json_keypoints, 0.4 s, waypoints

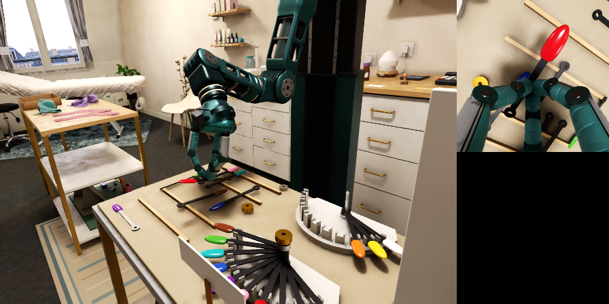R 523 -2 106, 29 -1 -96, -15 -99 -4, 0, tips 0 -9 152, 6 4 152, -7 4 151. Base. Camera 942 424 377, -71 -61 -35, -63 77 -6
{"arm": {"points": [488.2, -1.0, 220.6, 524.5, 8.0, 106.1, 521.5, -11.8, 105.4], "thumb": [0.0, -9.2, 152.4], "index": [6.3, 3.6, 151.6], "middle": [-6.6, 3.8, 151.3]}, "base": [0.0, 0.0, 0.000]}

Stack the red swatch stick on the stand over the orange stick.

{"arm": {"points": [459.8, 147.0, 242.1, 493.4, 170.0, 128.8, 494.6, 150.1, 126.9], "thumb": [0.0, -0.8, 148.2], "index": [-2.5, -1.4, 145.8], "middle": [1.5, -1.1, 146.2]}}
